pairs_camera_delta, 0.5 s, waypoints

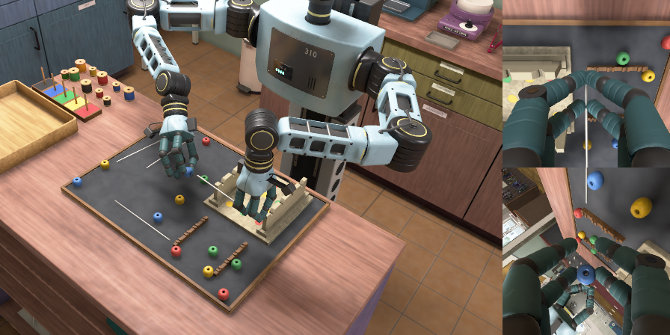R -171 8 1209, 11 97 -22, 37 17 91, 16, tips 18 -16 131, 19 16 131, -19 16 131, -19 -17 131. L 6 99 1122, -6 78 62, -60 47 -65, 0, tips 19 5 130, 19 -5 130, -19 -8 131, -19 8 131. Base. Camera 949, 8 -74 -67

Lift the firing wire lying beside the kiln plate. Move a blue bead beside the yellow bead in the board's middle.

R: position x=+0 y=+0 z=+0 grip=+1 thumb thumb_x=+0 thumb_y=+0 thumb_z=+0 index index_x=+0 index_y=+0 index_z=+0 middle middle_x=+0 middle_y=-15 middle_z=-5 ring ring_x=+0 ring_y=+16 ring_z=-6 | L: position x=+8 y=-16 z=-8 rotation rx=+1.8 ry=+1.2 rz=-1.0 thumb thumb_x=+0 thumb_y=-2 thumb_z=-2 index index_x=+0 index_y=+4 index_z=-2 middle middle_x=+0 middle_y=+5 middle_z=-2 ring ring_x=+0 ring_y=-5 ring_z=-2
